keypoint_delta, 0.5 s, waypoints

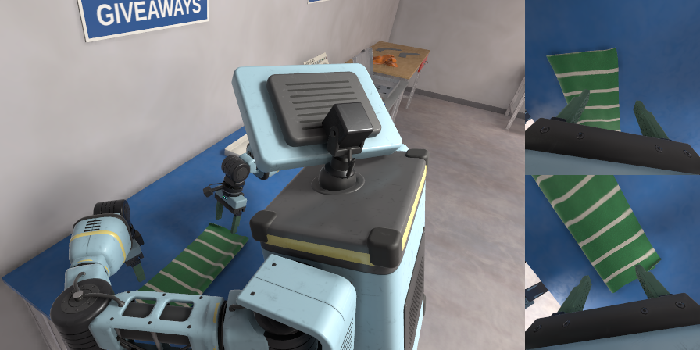R -63 781 861, -11 99 -13, -66 2 76, 78. L -307 781 648, 11 99 5, -66 4 75, 79. Base. Camera 1694, 4 56 83, 100 -8 0

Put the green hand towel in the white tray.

R503505379427501497531495558 L544506580572493525467500465
